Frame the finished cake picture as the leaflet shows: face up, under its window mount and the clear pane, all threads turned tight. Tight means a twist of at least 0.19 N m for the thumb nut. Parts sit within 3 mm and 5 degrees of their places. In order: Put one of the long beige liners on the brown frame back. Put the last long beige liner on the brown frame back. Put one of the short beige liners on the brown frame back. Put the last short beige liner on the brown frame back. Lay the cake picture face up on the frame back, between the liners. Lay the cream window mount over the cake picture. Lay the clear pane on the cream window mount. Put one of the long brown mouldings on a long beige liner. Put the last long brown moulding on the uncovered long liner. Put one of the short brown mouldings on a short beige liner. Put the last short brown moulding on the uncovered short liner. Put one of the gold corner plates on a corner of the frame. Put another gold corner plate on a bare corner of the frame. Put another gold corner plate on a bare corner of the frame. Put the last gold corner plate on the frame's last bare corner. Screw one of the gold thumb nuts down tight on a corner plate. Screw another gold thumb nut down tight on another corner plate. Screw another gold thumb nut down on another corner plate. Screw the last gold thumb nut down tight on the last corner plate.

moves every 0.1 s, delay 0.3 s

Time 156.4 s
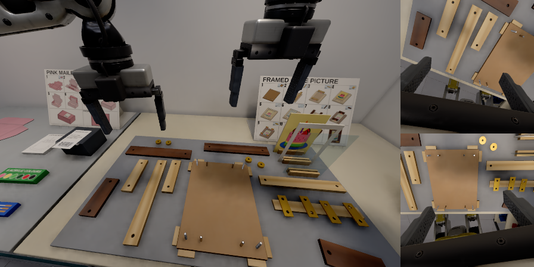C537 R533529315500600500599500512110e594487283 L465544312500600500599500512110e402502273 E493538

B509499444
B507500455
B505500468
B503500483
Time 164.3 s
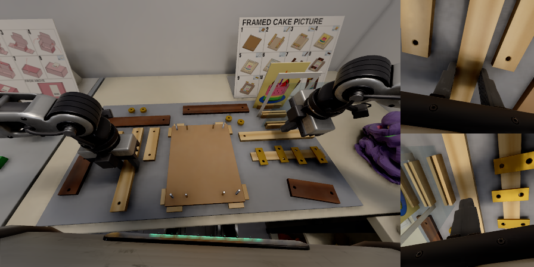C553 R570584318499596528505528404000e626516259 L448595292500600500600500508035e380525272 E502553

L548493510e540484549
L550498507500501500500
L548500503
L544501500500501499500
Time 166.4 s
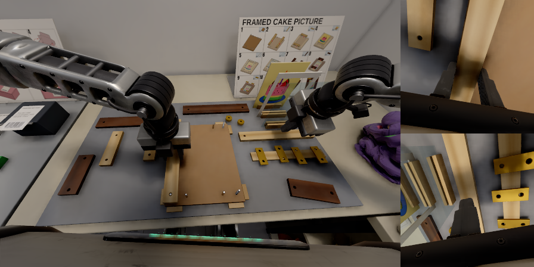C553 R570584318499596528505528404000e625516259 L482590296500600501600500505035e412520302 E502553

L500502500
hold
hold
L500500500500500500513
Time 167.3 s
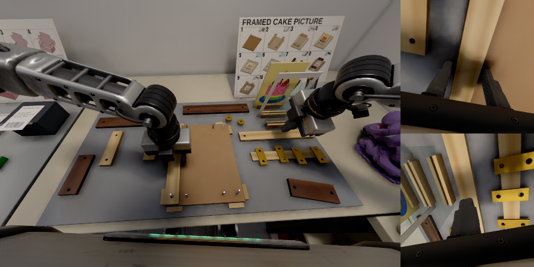C553 R570584318499596528505528404000e625516259 L482595296500600500600500505048e412523303 E502553

R500513504 L496478504500500500503
R500518505 L489469509e487481490
R500518505 L478472517e476483483
R500514504 L467485526e467494477
R500510503 L460497532e467502475
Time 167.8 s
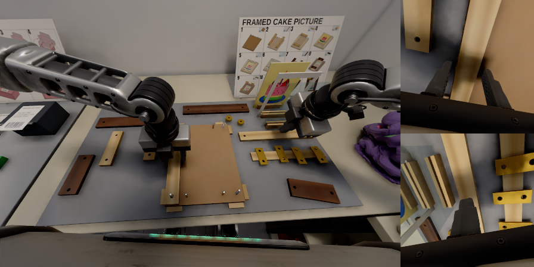C553 R570587319499596528505528404000e625516260 L481590296500600500600500505051e411520302 E502553

R500507503e500507502 L459502532
R500505501e500508501 L469505524
L485510512
R499501498 L496512504
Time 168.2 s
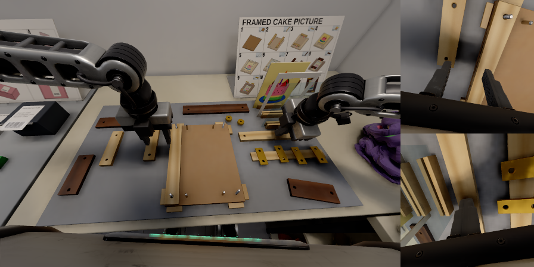C553 R570594321499596528505528404000e624518263 L469582307501600500600499505051e398517293 E502553

R498501496 L499508501
R497501493 L500504500
R496501491
R496501491
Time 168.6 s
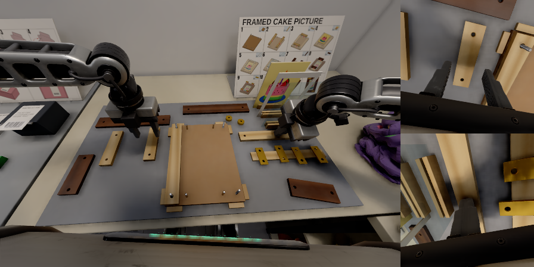C553 R570594322499596528505528404000e624519263 L460586313500600500600500505051e393519289 E502553

R496501491
R496501491
R496501492
R497501495
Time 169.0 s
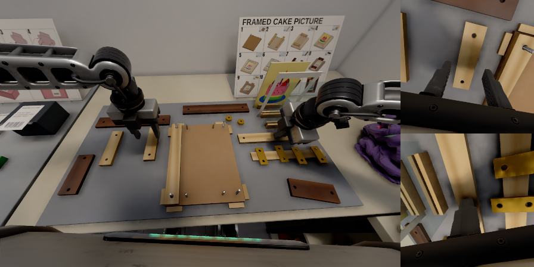C553 R568594318499596528505528404000e625520262 L460587313500600500600500505051e393519289 E502553

R498501497
R499498498
R499492497
R498485498497501500540
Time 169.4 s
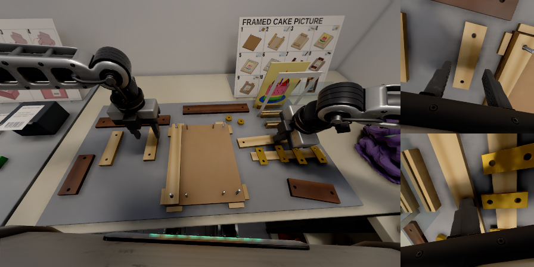C553 R567594316499596528505528404000e625520262 L460587313500600500600500505051e393519289 E502553

R495481499492501500540
R491478501487500499540
R488475502484500499500
R488477501485500499500
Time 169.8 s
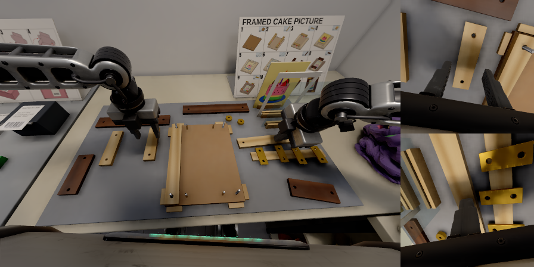C553 R566591314499597526505526404006e625519262 L460586313500600500600500505051e393519289 E502553

R491483501489500500500
R495491500494500500500
hold
R500499500
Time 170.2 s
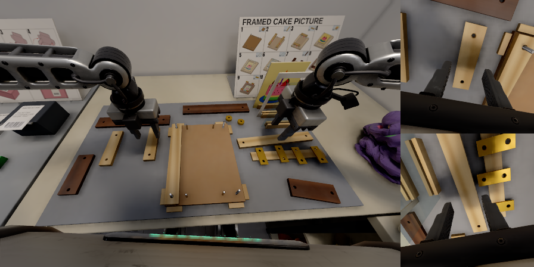C553 R562581315500600505504505400046e619513270 L460587313500600500600500505051e393519289 E502553

hold
hold
R500506500500499500504e499498501
R499513500501498500500
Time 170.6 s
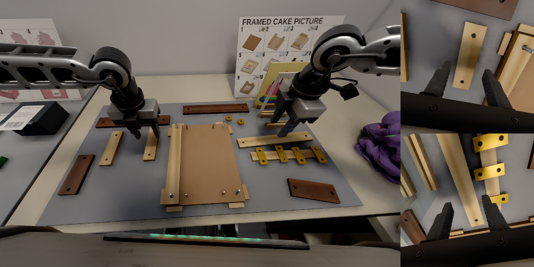C553 R561579315500600500504500400046e618511272 L460586313500600500600500505051e393519289 E502553

R498522501503496500500
R497530501503495500500
R497531501503496501500
R498527501502497501500
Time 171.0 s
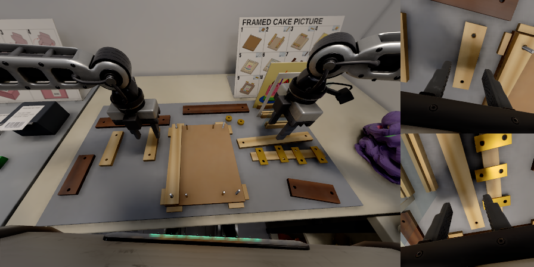C553 R560583315500600501507501400050e617512273 L460587313500600500600500505051e393519289 E502553

R500520501
R500514501
R500507500
hold
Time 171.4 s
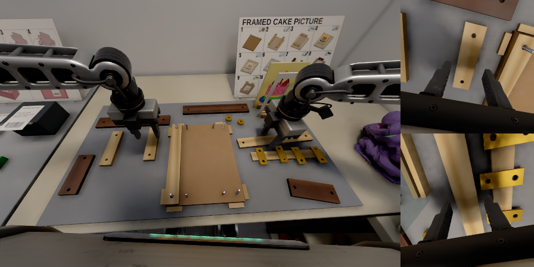C553 R559595315499600505512505401050e617517275 L460587313500600500600500505051e393519289 E502553

hold
R500500500500500500460
R500500500500500500460
R500500500500500500460
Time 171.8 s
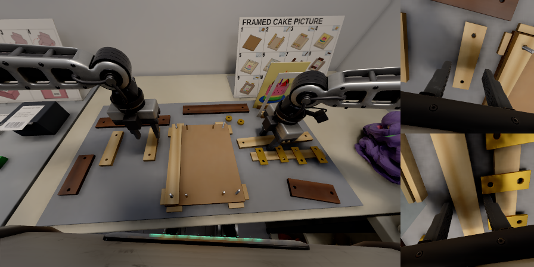C553 R559598315499600505512505401050e617518276 L460587313500600500600500505051e393519289 E502553

R500500500500500500490
R500498500500500500490
R500492500500500500490
R500482500
R500467500e501484494
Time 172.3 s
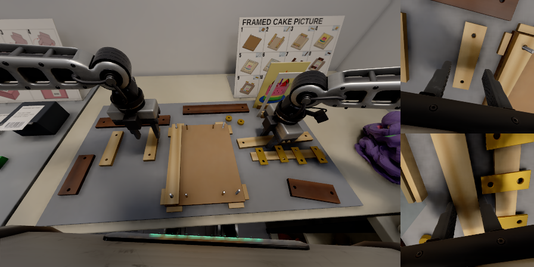C553 R559598315499600505512505401035e617518276 L460587313500600500600500505051e393519289 E502553

R500455501
R500449500
R500447500
R500446500
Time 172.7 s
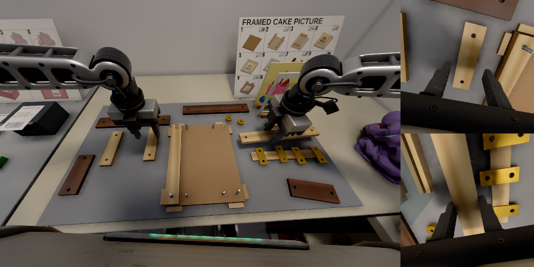C553 R559587316499600505512505401035e617515274 L460587313500600500600500505051e393519289 E502553

R500446500
R500447500e496479495
R499447500e494477496
R496448498
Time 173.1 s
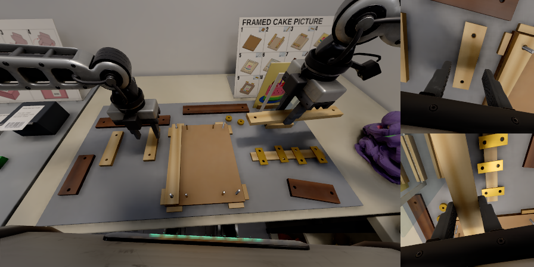C553 R559564316499600505512505401035e618507270 L460587313500600500600500505051e393519289 E502553

R492453495500498499500
R491469494500492499500
R491485494500485500500
R490494494500482501500
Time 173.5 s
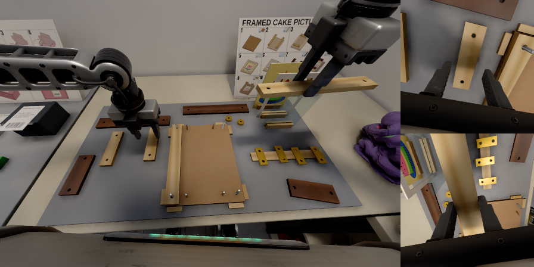C553 R559544315499600505512505401035e616499268 L460587313500600500600500505051e393520289 E502553

R488497493500481500500
R487498491500481500500
R486499490500482500500e496496502
R485500490500482500500e495495503
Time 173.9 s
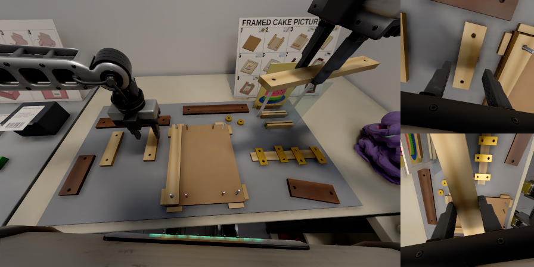C553 R554535312498600505534505406035e613496269 L460587313500600500600500505051e393520289 E502553

R485500490500482500500e495497504
R485500490500482500500e495498505
R485500491500481500500
R485500490500481500500
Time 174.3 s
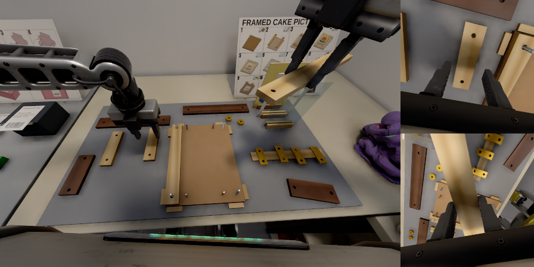C553 R548534308497600504559505419035e611494271 L460587313500600500600500505051e393520289 E502553

R485500490500482500500
R485500490500482500500
R486500490500482500500
R486500490500481500500
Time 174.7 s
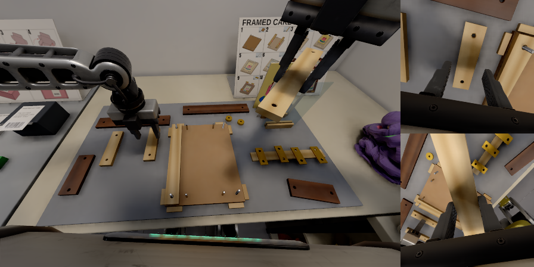C553 R541534304496600503579505439035e609493274 L460587313500600500600500505051e393519289 E502553

R485499490500481501500e492496506
R485500490499482501500e491496506
R486500490500482500500
R486501491500482500500
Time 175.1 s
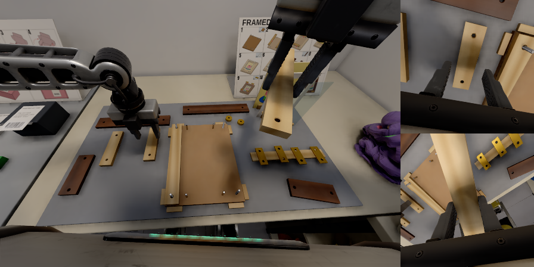C553 R535534299495600502593505464035e606493277 L460587313500600500600500505051e393519289 E502553

R487502492500482500500
R489506492500484500500
R491511493500488500500
R493520496500493500500
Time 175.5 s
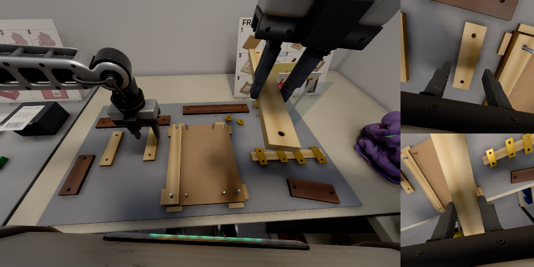C553 R529534295495600500599505490035e602492280 L460587313500600500600500505051e393519289 E502553

R496529498e500508505
R499533499
R500532500
R500532500
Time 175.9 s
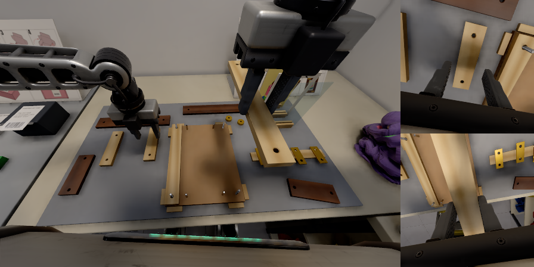C553 R525541293495600499600505506035e599494284 L460587313500600500600500505051e393519289 E502553

R500533500
R500533500
R501532500e500511505
R500532500
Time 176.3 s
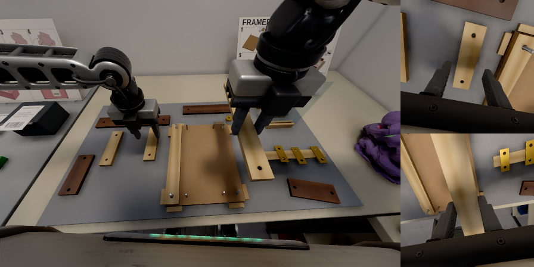C553 R525556293495600499600505506035e599499287 L460587313500600500600500505051e393519289 E502553

R500532500
R500533500
R500531500
R500525500
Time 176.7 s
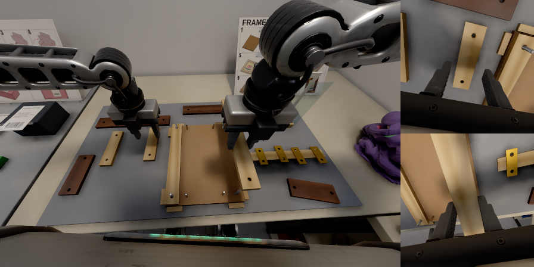C553 R525570293495600499600505506035e599505289 L460587313500600500600500505051e393519289 E502553

R500517500
R500510500
R500505500
hold
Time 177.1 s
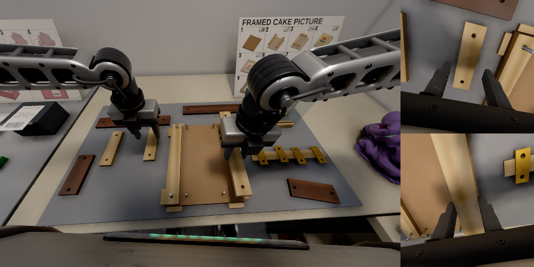C553 R525582293495600499600505506035e598512292 L460587313500600500600500505051e393519289 E502553

hold
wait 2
R500499500501501500500
hold
hold
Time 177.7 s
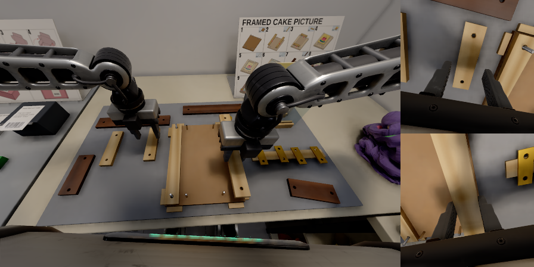C553 R525584293495600499600505506035e598514293 L460587313500600500600500505051e393519289 E502553

hold
R499503500
R499507500499499500500
R500510500
R500511500
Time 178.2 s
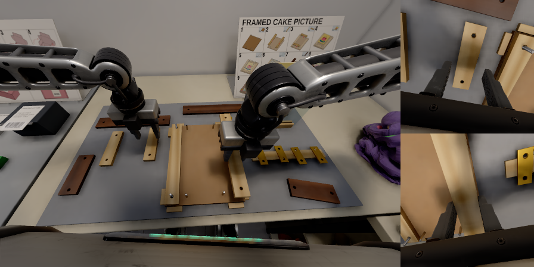C553 R525584293495600500600505505035e598514293 L460587313500600500600500505051e393519289 E502553

R500513500e499504502
R500515500e499505502
R500514500e499507502
R500512500e499506502
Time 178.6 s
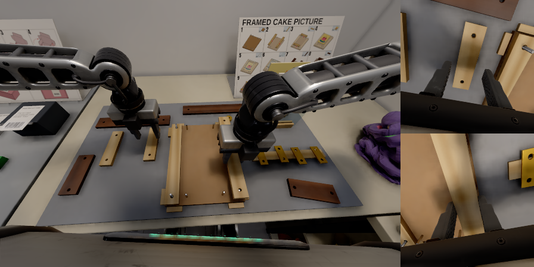C553 R525588293495600499600505506035e598516294 L460587313500600500600500505051e393519289 E502553

R500507500
hold
hold
L500505500
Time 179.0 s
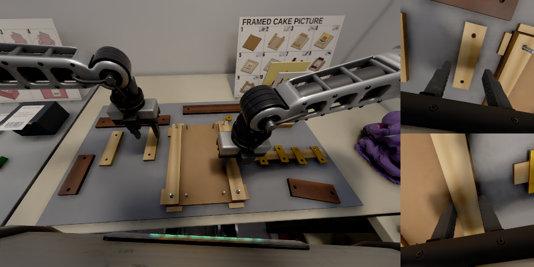C553 R525594293495600499600505506035e597518295 L460586313500600500600500505051e393519289 E502553

L500512500
L500519500
L499522500499499501500
L500520500
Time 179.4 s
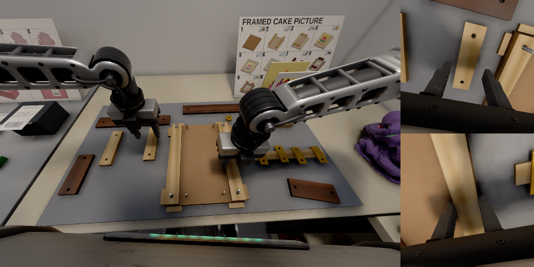C553 R525594293495600499600505506035e597519295 L460587313500600500600500505051e393520289 E502553

L500514500500500500500
L500507500
L500502500
hold
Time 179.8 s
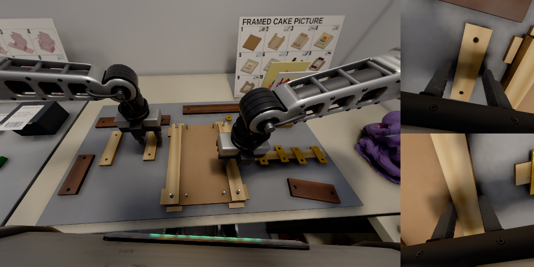C553 R525594292495600499600505506035e597519295 L460596314499600499600501505051e394523290 E502553

R500500500500500500513 L500500499500500500460
L499500500500500500460
L500500500500500500460
L500500500500500500490
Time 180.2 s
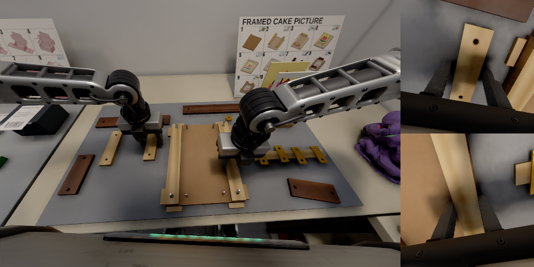C553 R525594293495600499600505506035e597519295 L460597313500600499600500505051e394524291 E502553

R500499500 L500499500500500500490
R500492500 L500492500500500500490
R500483500 L501482501
R503472500500502500500 L504469502500499500500
R507466500500505500500 L508462503500497500500e504480502
